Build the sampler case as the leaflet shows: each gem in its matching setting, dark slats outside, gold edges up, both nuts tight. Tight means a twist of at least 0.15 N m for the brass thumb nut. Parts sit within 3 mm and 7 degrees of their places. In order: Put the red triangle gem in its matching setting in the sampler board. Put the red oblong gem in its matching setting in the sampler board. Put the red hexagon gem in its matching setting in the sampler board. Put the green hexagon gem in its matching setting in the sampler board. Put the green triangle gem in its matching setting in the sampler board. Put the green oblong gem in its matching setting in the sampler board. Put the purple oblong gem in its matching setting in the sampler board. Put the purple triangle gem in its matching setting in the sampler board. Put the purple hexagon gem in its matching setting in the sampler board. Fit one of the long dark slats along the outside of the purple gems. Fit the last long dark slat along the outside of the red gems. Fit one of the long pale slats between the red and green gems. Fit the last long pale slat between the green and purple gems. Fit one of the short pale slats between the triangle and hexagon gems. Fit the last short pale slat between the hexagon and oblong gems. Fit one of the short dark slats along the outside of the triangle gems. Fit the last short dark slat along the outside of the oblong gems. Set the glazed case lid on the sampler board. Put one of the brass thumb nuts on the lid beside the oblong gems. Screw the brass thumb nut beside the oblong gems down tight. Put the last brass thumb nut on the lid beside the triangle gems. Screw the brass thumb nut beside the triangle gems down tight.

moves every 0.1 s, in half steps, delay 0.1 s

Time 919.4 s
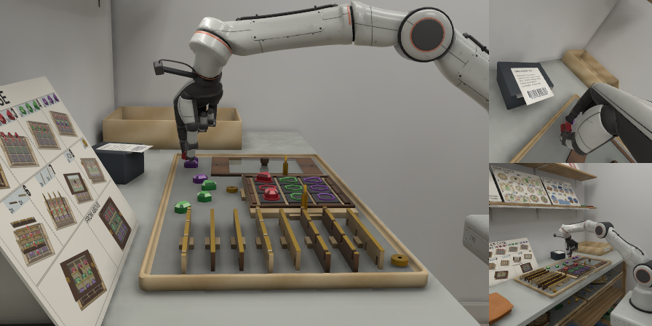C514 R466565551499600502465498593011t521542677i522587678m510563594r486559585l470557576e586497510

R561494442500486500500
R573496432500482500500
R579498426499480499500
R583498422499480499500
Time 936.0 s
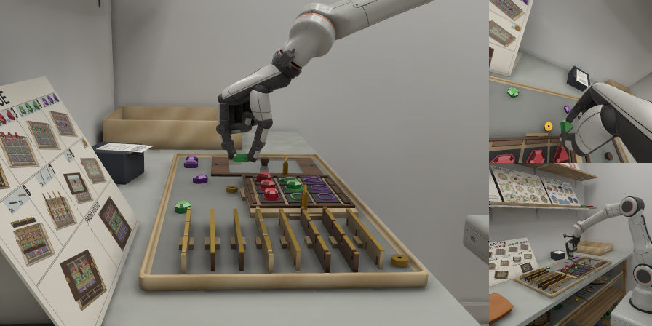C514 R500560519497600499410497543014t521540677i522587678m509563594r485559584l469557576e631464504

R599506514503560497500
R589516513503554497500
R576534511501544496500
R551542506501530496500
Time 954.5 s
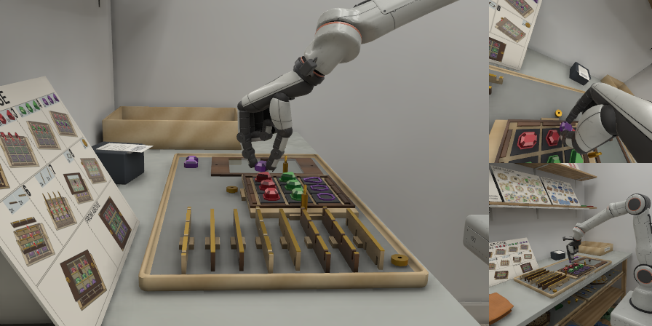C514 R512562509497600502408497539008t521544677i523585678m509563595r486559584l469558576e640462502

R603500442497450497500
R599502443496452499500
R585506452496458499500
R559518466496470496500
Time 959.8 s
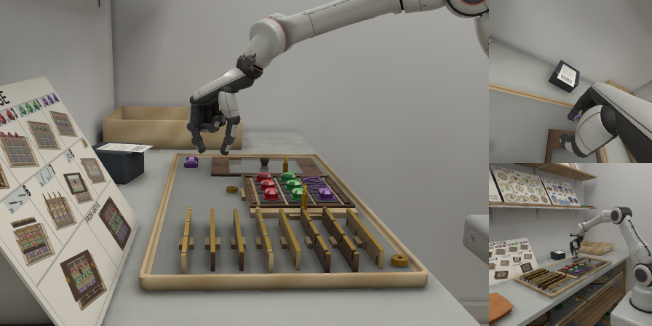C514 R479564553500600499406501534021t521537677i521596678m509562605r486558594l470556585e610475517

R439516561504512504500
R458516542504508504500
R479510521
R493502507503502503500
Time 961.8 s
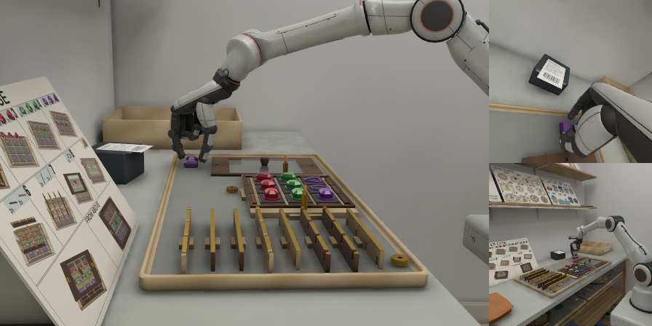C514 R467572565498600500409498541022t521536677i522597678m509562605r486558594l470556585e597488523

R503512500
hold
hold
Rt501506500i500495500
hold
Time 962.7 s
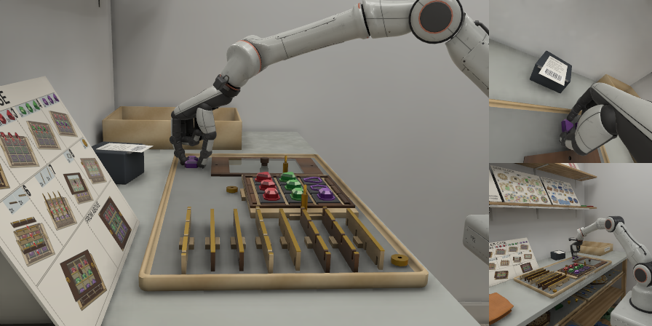C514 R467575565498600500409499541015t521541677i522592678m509562605r486557594l470556585e596488523

Rt500504499i500497499
Rt501507498i501494498m500500496r500500497l500500497
R500498500m500499495r500500496l501500496
R500496500m500500495r500500496
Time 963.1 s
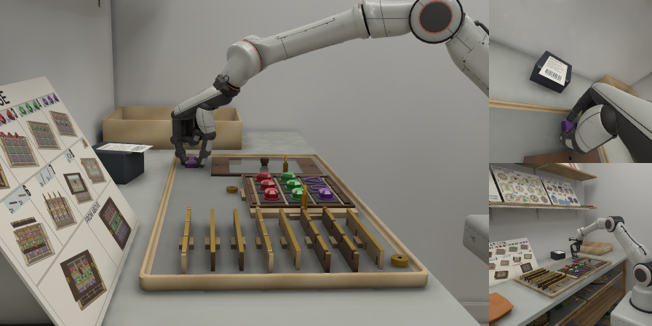C514 R467575565498600500409498541013t521542677i522590678m509562605r486557593l470556584e596488523

R501486499m500500495r500500496l501501496
R503472500
R510450496501502501500t500506499m500500496r500501496l500501497
R521428487500504500500
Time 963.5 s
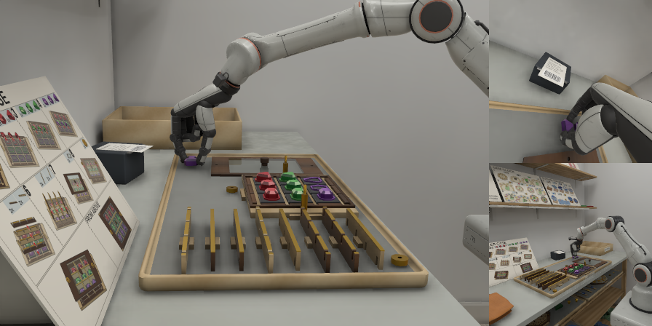C514 R467573565498600500409498541012t522543677i522590678m509562598r486557587l470556579e597488523

R542422474500508500500m500500497r500501497l500501498
R568434460500514500500
R589456448501518499500
R599480443500520497500
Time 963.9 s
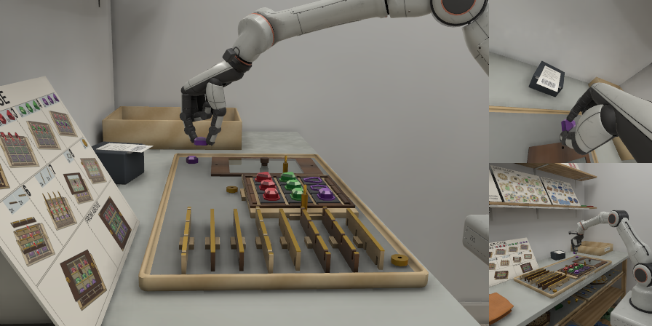C514 R475558560497600500412497547012t521543677i522590678m510562594r486558584l469558576e607478518

R605496440499522496500
R607500440499522496500
R606500439499522496500
R605500440499522496500
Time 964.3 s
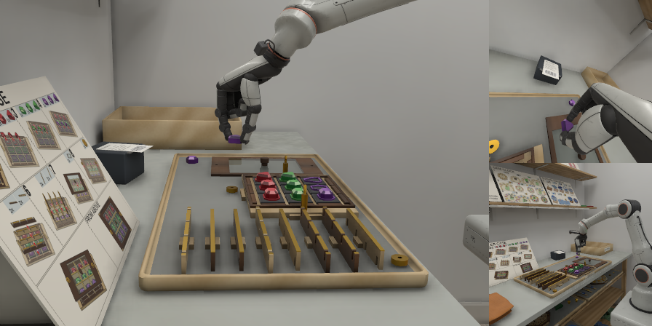C514 R498556547496600501421497561012t521543677i522590678m510562594r486558584l469558576e627466509

R607500438499522496500
R606500439499522496500
R602506443500522494500
R596516446500520494500
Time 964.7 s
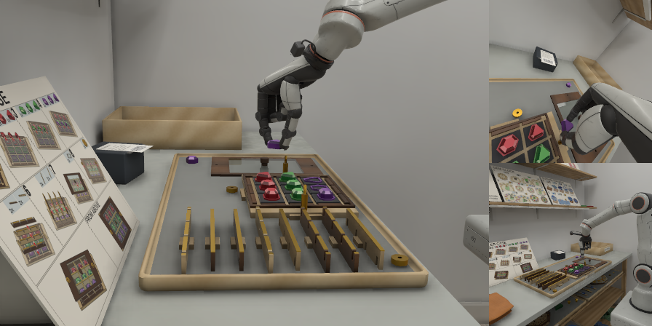C514 R520555534496600501432496574012t521543677i522590678m510562594r486558584l469558576e648461503

R578532456499516496500
R551550472497510494500
R528556483497506494500
R511542494
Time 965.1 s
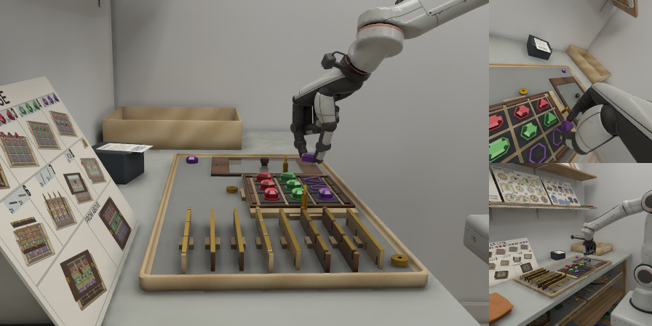C514 R537562524497600502442497581012t521543677i522590678m510562594r486558584l469558576e659460502

R503524500
R501510501
hold
hold
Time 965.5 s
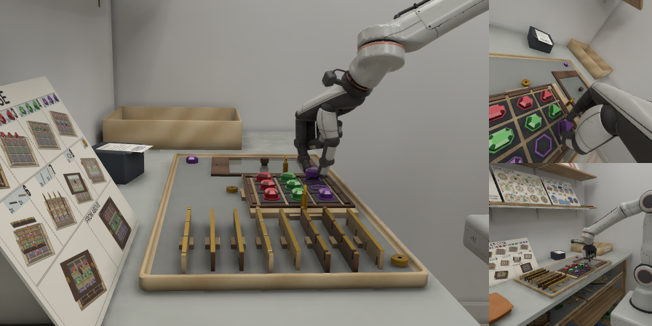C514 R538568524498600501443498582012t521543677i522590678m510562594r486558584l469558576e656460502

hold
hold
hold
R500500503
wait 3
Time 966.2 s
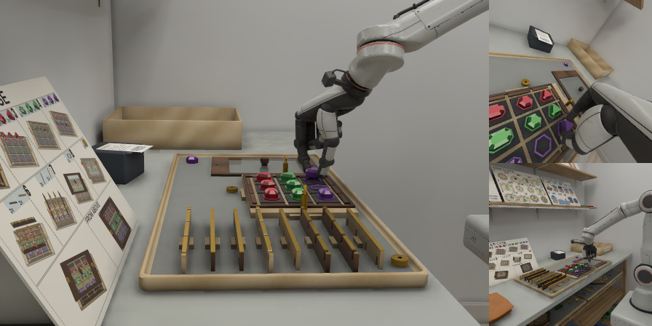C514 R538568524499600501443498582012t521543677i522590678m510562594r486558584l469558576e656460502

R500504497501502501500
R501506496501506501500
R501506496
R501504499
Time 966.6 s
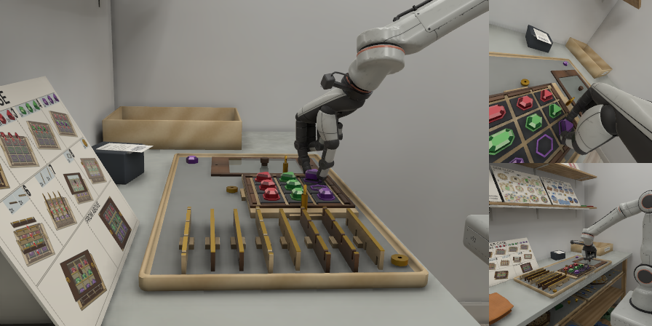C514 R538569523498600502445497583012t521543677i522590678m510562594r486558584l469558576e655460502

R500506500
R500508500
R501506501
R501504501
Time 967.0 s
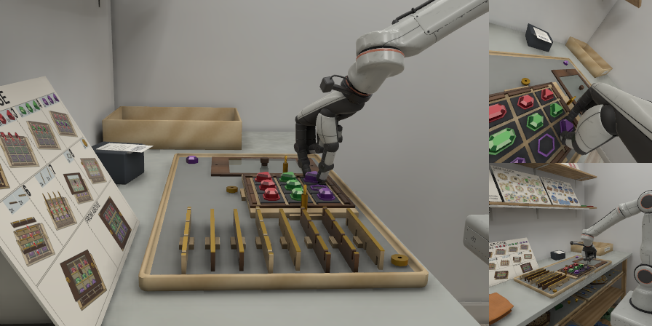C514 R538571523498600502445498583012t521543677i522590678m510562594r486558584l469558576e654460502

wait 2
Rt501503499i500498499
Rt500499500i500499500
Ri500501500
Rt500498500i500502500
Rt500498500i500502500
Rt500497500i500503500
Rt500494500i499503500m500500503r500499503l500499502
Rm500499508r500498504l501498506
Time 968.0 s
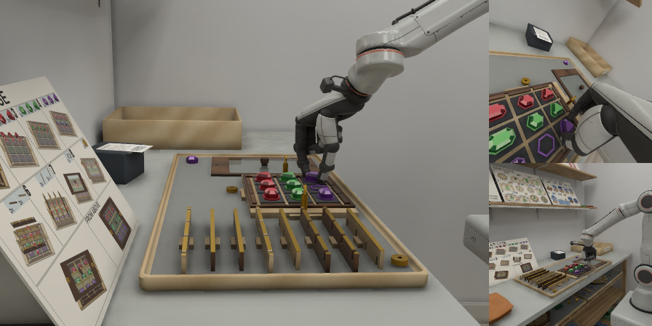C514 R538571523498600501445498583015t521541677i522593678m510562594r486558584l469558576e654460502

Rt501495500r500497505
Rm499500507r500500503l501499505
R500494500m499500503r500500503
R500480500m499501503r500500503l500500502
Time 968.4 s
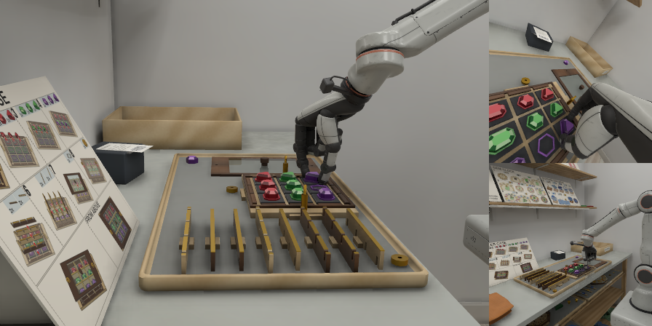C514 R538571523498600501445498583021t521536676i521595678m509561602r486556589l470555582e654460502

R500456500t500500501r500500503
R497434503t500502500
R483432514500496500500m500500501r500501502
R462450530500492500500
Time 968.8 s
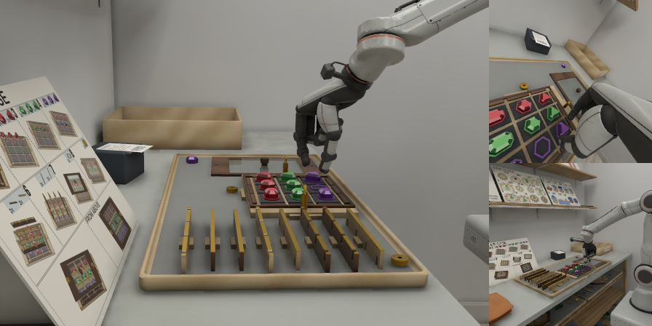C514 R538563523498600502445497583022t522536677i521595678m509562605r486556593l470555584e658460502

R438472548500490500500
R419490561500486500500
R408498569500484500500i501500500
R403498572501484501500m499500500
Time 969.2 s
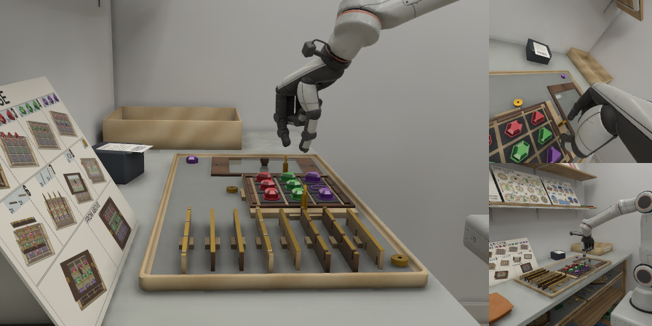C514 R525555533499600501438498578020t522537677i521595678m509561605r486557594l470555584e649461503

R400498575503482503500
R404498574501482504500
R404498574501484504500
R404496574501484504500
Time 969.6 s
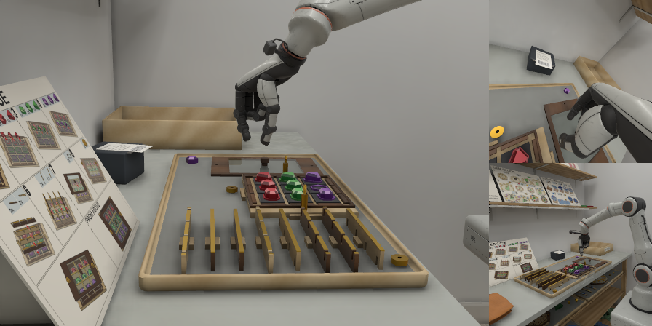C514 R503556549500600501428500569020t522537677i523595678m508561605r486557594l470555584e629465508

R403502575501484504500
R403512575501484504500
R407528571501484504500
R411548567501484504500
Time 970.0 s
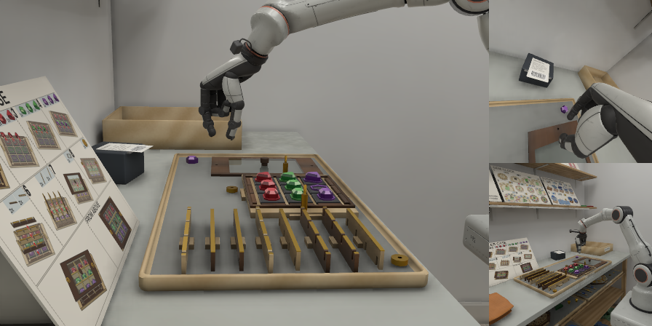C514 R482557564501600500420500560020t522537677i523595678m508561605r486557594l470555584e609476518

R429552554501488507500
R453540535501492507500
R476520518
hold
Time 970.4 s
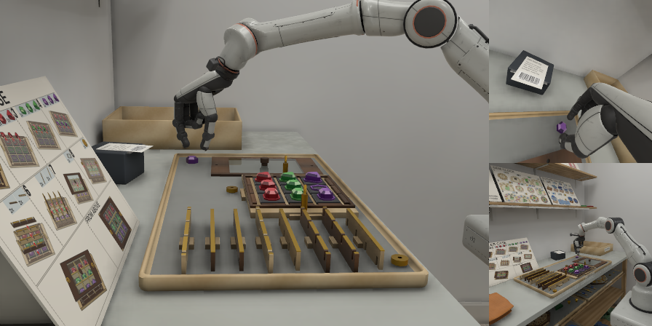C514 R467567576500600500414500551020t522537677i523595678m508561605r486557594l470555584e594492527

hold
hold
hold
hold
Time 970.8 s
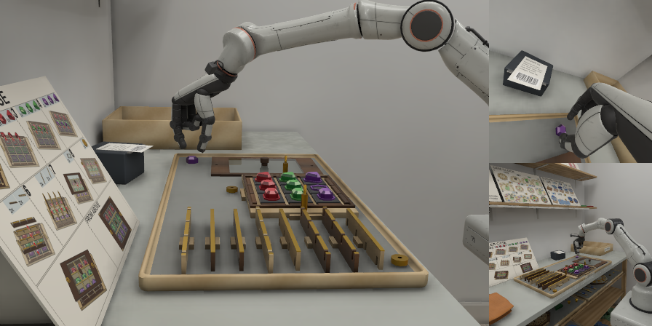C514 R465568577498600501414498551020t522537677i523595678m508561605r486557594l470555584e594492527

hold
hold
R503508497
R504518496500498500500
R503518497
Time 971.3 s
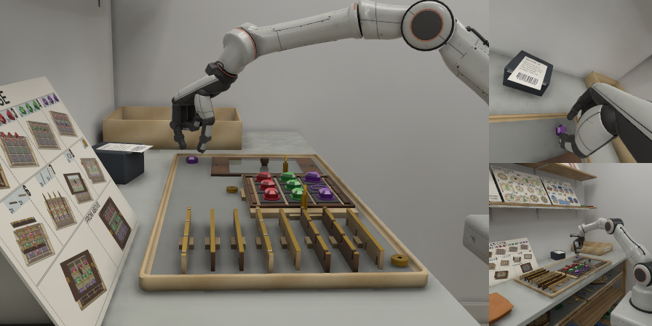C514 R465569577498600501414498551020t522537677i523595678m508561605r486557594l470555584e594492527

R503512500m499500500
R503514500
R503520500
R501518499i501500500m499500500
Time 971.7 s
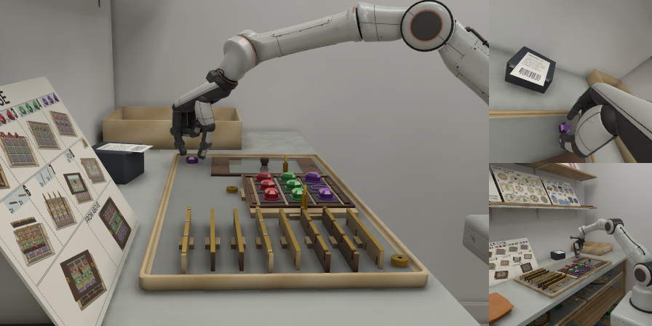C514 R466573577498600501414498550020t522537677i523595678m507561605r486557594l470555584e594492527

R501510499
hold
Ri501500500
hold
hold
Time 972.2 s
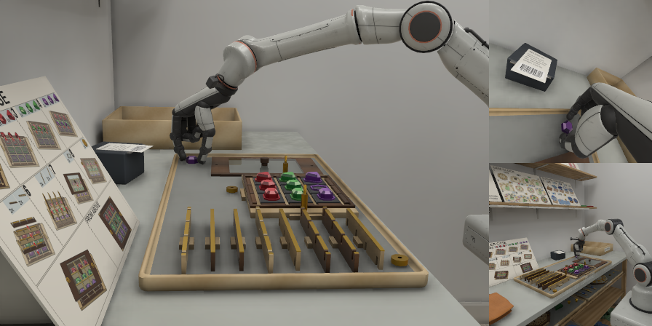C514 R466576577498600501414498551019t522537676i525595678m507561605r486557594l470555584e593493527

Rt500504500i499497500
hold
Rt500504500i499497500
Rt500505500i500496500
Rt500506500i500496500
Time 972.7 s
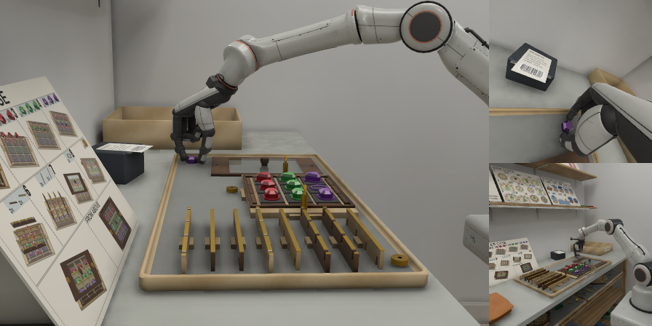C514 R466575576499600501414498551017t522539677i524593678m507561605r486557594l470555584e593493527

Rt500506500i500495500m499501501
Rt500507499i501495499
Rt500508499i501494499
Rt500504499i499499499
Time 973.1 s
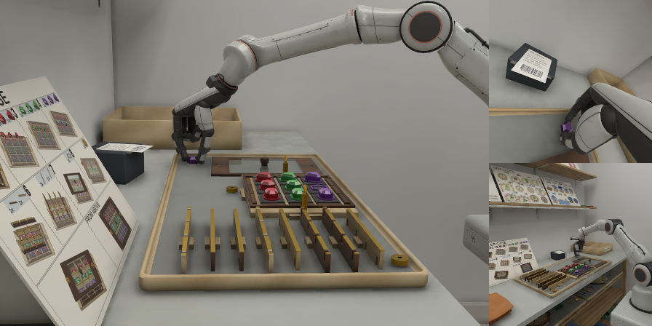C514 R466575576499600500414499550012t521542677i525588678m506562606r486557594l470555584e593493527

Rt501507498i499496499m501500497r499500498l501500499
R501500501t501508498i499495499m501499495r500500496l501501496
R501496501i499495499m501500495r500500496
R501488501m501500495r500500496l501500496
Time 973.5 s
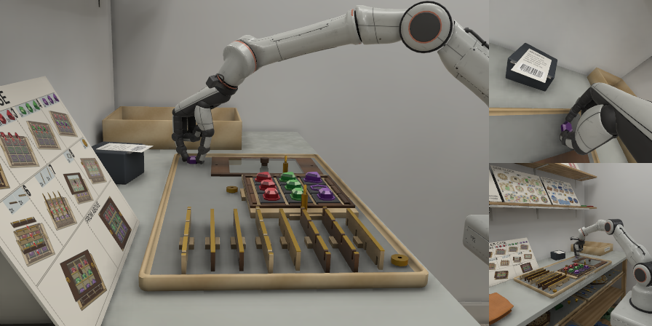C514 R466575576499600501414499550010t522543677i524588678m507562602r486557591l470556582e593493527

R500474500t500506498m501500496r500500496l500500497
R507456493m501500496r500501496l500501497
R518440484500502500500t500506499m501500496l500501497
R537444469500506500500i499495498m501501497r499501498l500501498
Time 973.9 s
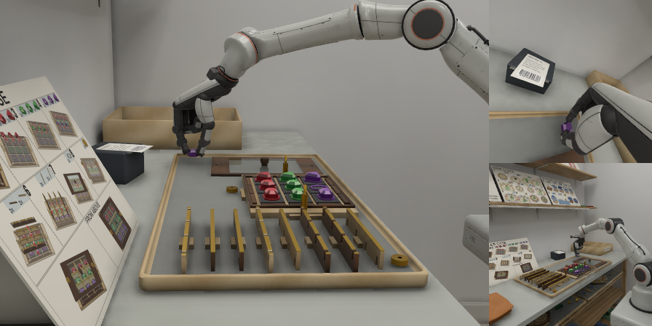C514 R466569576498600501414498551010t521543676i524588678m508562597r486557586l470557578e594492527

R556462446500510500500r499502498
R573484429501512499500
R583494422500514497500
R588498418500514497500
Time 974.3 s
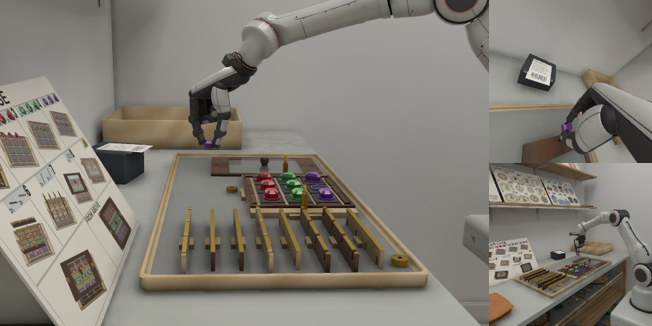C514 R479562564497600501418497557011t521543677i522588678m509563594r486559584l469558576e606479519

R589500419500514497500
R590500418499514496500
R589500419499514496500
R588500421499514496500
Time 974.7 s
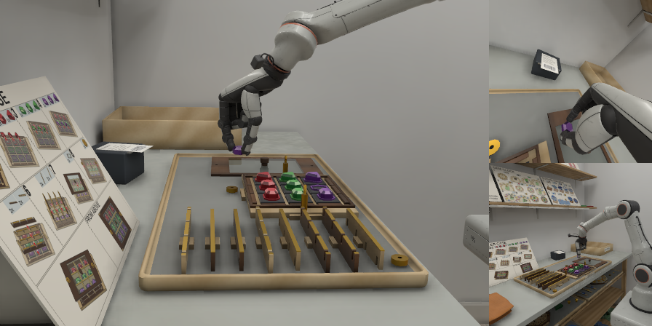C514 R498562546497600502425497566011t521543677i522588678m509563594r486559584l469558576e623467510

R588502421499514496500t499506498
R586500419499514496500
R588500418499514496500
R589502419499514496500
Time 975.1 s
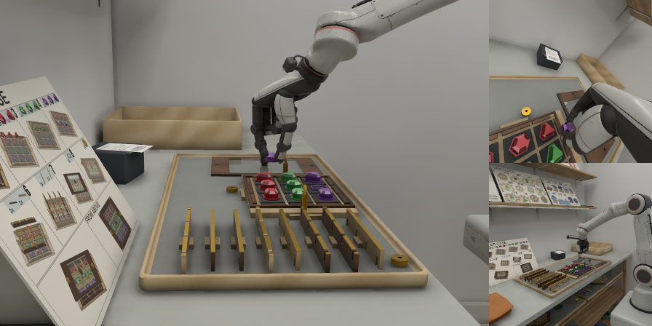C514 R517562529497600502433496574011t520543677i522588678m509563594r486559584l469558576e640462503

R588504421499514496500
R578510428497512497500
R564522442496510496500
R544530462497508494500
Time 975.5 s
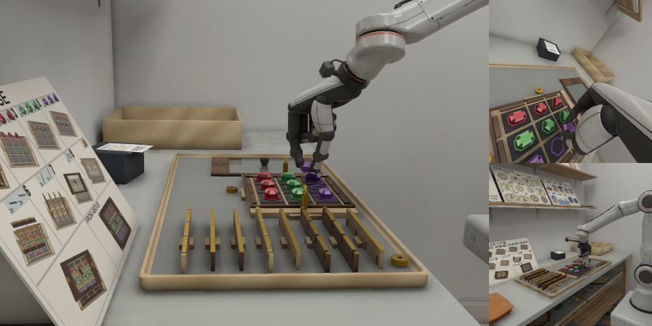C514 R535564512496600502441496580011t520543676i522588678m509563594r486559584l469558576e654460502

R523528480
R508518492
hold
hold
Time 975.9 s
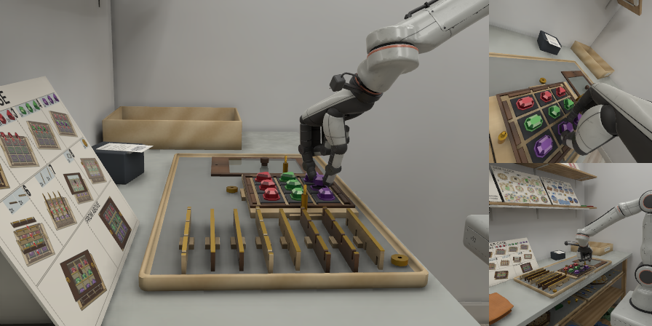C514 R539569508498600502443497582011t520543676i522588678m509563594r486559584l469558576e655460502

hold
R499504501499506501500
R497508500496510504500
R499508499497508503500
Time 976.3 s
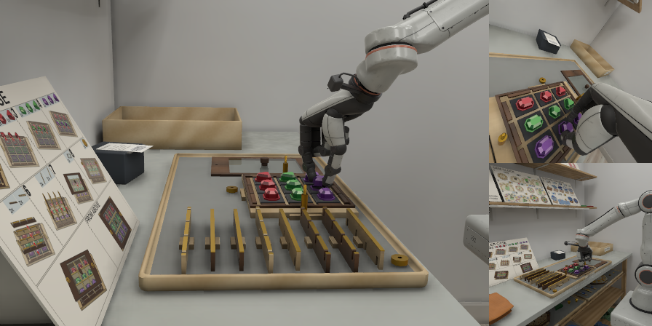C514 R539569508497600501445498583011t520543676i522588678m509563594r486559584l469558576e655460502

R500504500
R500504500
R501506501
R501506501
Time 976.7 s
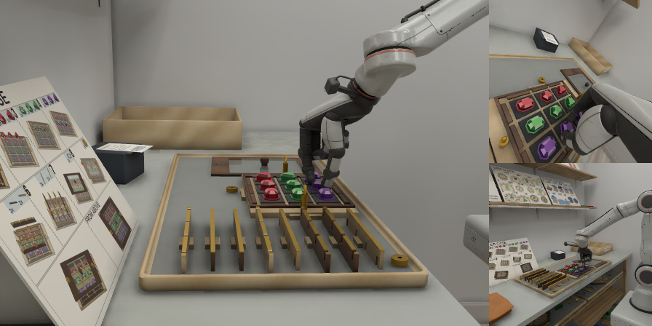C514 R539571508497600500447498585011t520543676i522588678m509563594r486559584l469558576e653460501

R501504501
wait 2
Rt500503500i500497500
Rt500499500i500499500
Ri500501500
Rt500498500i500501500
Rt500497500i500502500
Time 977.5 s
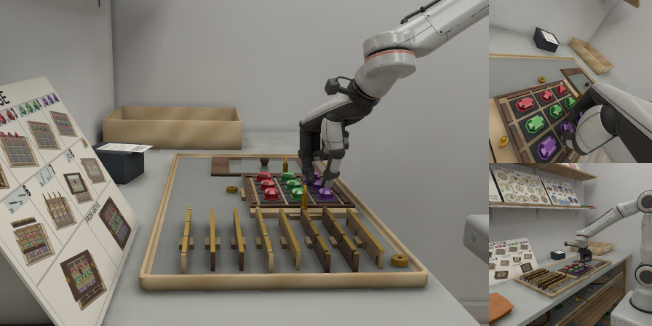C514 R539571508497600500447498585012t519543676i522589678m509563594r486559584l469558576e653460501

Rt500496500i500503499
Rt501494500i500505499m500500503r500500503l500499502
Rt501493501i499505500m500499507r500501504l501497504
Rt502493501m500499507r500501505l501498504
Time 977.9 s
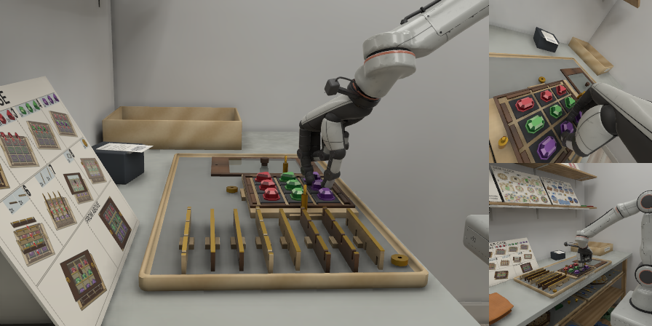C514 R539571508497600500447498585015t520541676i522593677m509563595r486559585l469557577e653460501

Rt502494501m500498505r500500503l501498504
R501498499m499500503r500500503l501500502
R501490499i500499500m499500503r500499502l501500503
R501476501r500499502
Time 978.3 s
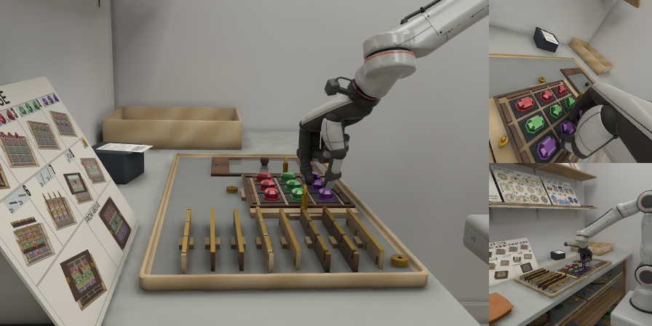C514 R539571508497600500447498585021t521536676i521596678m509561602r486559590l470555582e653460501

R501460501t500501500m500501502r500499502l500500502
R501462501t500503500r500499502
hold
R500496500t499502500r500499501
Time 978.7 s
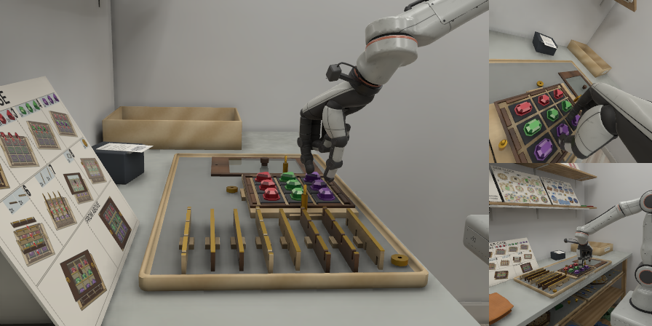C514 R539564508496600500447498585022t522535677i522596678m509562605r486558593l470555584e656460502

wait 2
R501500501
hold
R500500503
hold
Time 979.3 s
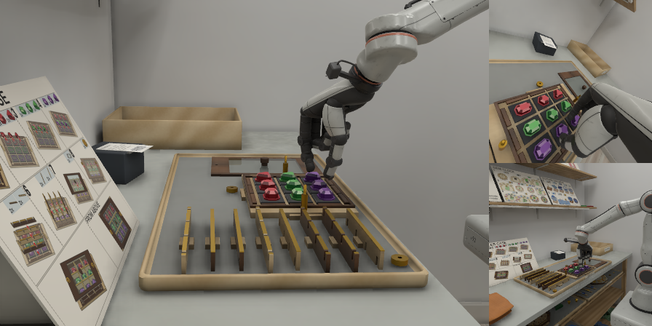C514 R539564508497600500447498585020t521537677i522596678m509562605r486557594l470555584e656460502

R500500503
hold
hold
R499488484500492500500t500503500i499498500
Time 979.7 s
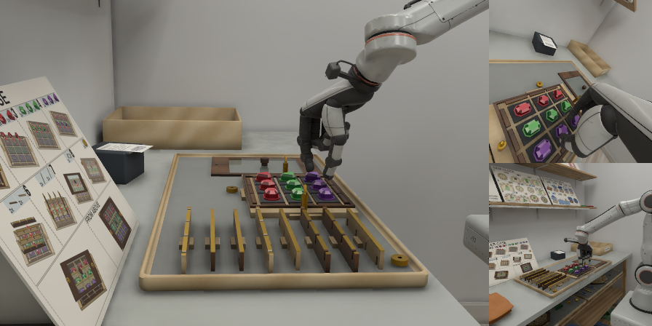C514 R539564508497600500447498585020t521537677i522596678m509562605r486557594l470555584e656460502

R496476465501482501500t500508500i500492500
R490468434501468501500t500501500i500498500
R486472404501454501500t500505499i500495499m500500498r500500498l500501498
R483482384503446503500t500502500i500497500m500500501r500500501l500501500
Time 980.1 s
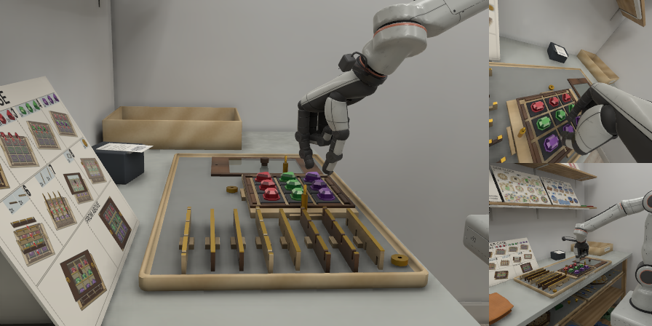C514 R537559497496600501432497573014t521542677i522591678m509562605r486557594l470555584e659460503

R481494377503440503500t500504500i500496500m500500501r500500501
R480502373501438501500t500503500i500496500r500500501
R481506374500440503500t500501500i500499500
R483518381499442504500t500504499i500496499m500500498r500500498l501500499
